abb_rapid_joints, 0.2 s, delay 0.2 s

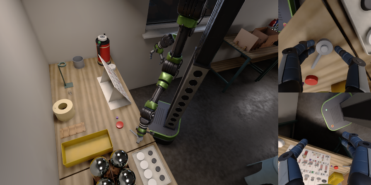R joints -69 -26 126 -40 -97 -97, 223 -44 265, 0 0 -100, -94 33 0, 92, tips 0 -55 146, 12 54 147, -12 54 147. L joints 79 -2 63 -16 -21 -157, 142 585 18, 0 0 -100, 3 100 0, 52, tips 0 35 146, 12 -34 147, -12 -34 147. Torso joints 799. Base. Camera 105 1073 1041, 13 -66 -74, -94 -31 11
T_ROB_R: MoveAbsJ [-69.3,-25.9,125.8,-40.2,-96.6,-97.5], vmax, fine, tool0;
T_ROB_R: g_MoveTo 91.7;
T_ROB_R: Set_thumb [0.0,-55.2,145.6];
T_ROB_R: Set_index [11.5,53.6,146.7];
T_ROB_R: Set_middle [-11.5,53.6,146.7];
T_ROB_L: MoveAbsJ [78.8,-2.4,62.5,-16.4,-21.4,-157.0], vmax, fine, tool0;
T_ROB_L: g_MoveTo 52.2;
T_ROB_L: Set_thumb [0.0,35.2,145.5];
T_ROB_L: Set_index [11.5,-34.2,146.8];
T_ROB_L: Set_middle [-11.5,-33.9,146.8];
Set_torso [799.2];
Set_base [0.0,0.0,0.0];

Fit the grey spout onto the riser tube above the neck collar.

T_ROB_R: g_MoveTo 91.9;
T_ROB_R: Set_thumb [0.0,-55.4,145.5];
T_ROB_R: Set_index [11.5,53.6,146.4];
T_ROB_R: Set_middle [-11.5,53.9,146.7];
T_ROB_L: g_MoveTo 36.1;
T_ROB_L: Set_thumb [0.0,26.8,145.5];
T_ROB_L: Set_index [11.5,-25.8,146.9];
T_ROB_L: Set_middle [-11.5,-24.5,146.9];
